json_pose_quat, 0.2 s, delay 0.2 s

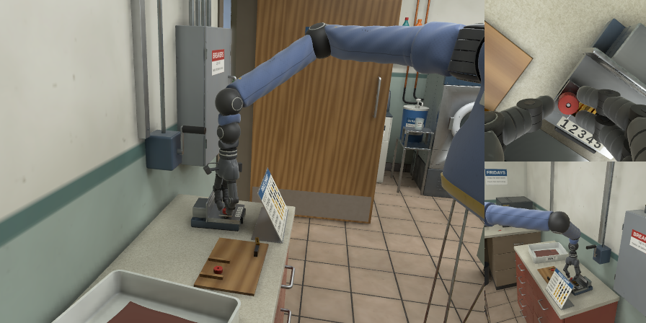R 698 -501 90, 1 0 -100, 39 -92 0, 24, tips 0 -24 177, 15 23 178, -15 23 178. Camera 676 745 650, -2 -95 -30, -100 1 3
{"arm": {"position": [0.698, -0.501, 0.090], "rotation": [0.002, 0.980, 0.200, 0.005], "gripper": 0.024, "thumb": [0.000, -0.024, 0.177], "index": [0.015, 0.023, 0.178], "middle": [-0.015, 0.023, 0.178]}}

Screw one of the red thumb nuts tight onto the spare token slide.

{"arm": {"position": [0.697, -0.502, 0.089], "rotation": [0.000, 0.978, 0.208, 0.002], "gripper": 0.021, "thumb": [0.000, -0.021, 0.177], "index": [0.015, 0.020, 0.178], "middle": [-0.015, 0.020, 0.178]}}
